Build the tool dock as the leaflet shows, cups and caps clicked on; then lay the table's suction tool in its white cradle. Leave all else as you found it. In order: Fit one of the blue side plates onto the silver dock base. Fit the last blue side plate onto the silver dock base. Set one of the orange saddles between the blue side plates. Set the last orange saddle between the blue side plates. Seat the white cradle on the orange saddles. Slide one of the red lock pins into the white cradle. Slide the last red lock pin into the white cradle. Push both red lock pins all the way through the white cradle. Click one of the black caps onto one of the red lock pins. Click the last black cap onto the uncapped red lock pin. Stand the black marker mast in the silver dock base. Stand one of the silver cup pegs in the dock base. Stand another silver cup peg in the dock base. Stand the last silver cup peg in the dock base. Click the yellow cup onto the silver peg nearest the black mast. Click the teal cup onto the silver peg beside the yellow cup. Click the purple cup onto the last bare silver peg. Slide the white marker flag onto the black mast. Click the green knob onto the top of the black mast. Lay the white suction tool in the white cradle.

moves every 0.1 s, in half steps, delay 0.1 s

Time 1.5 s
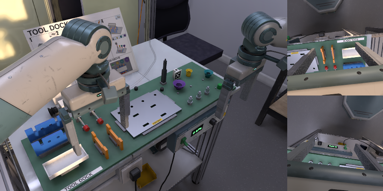C541 R576628387500600500423500436128e657580386 L478617345500600500423500437128e438564266

B531444492
B529448492
B526454493
B523460494
B520466495
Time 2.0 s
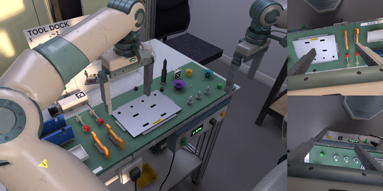C541 R592628417500600499421500439128e673580414 L492617378500600499421499439128e451564301

B516473496
B511481497
B506490498
hold
hold
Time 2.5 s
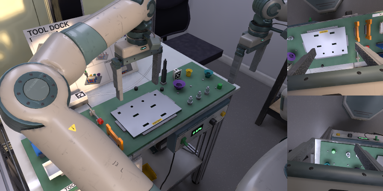C541 R598628428500600499420500440128e680580427 L498617390500600499420499440128e457564316

hold
hold
hold
hold
hold
